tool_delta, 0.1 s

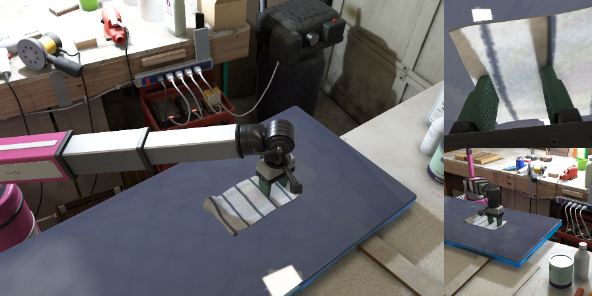R 153 891 749, 0 100 0, -82 0 -57, 50. Camera 1867, 1 71 71, 100 -1 0

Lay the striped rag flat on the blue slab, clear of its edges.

R496466504500500499500
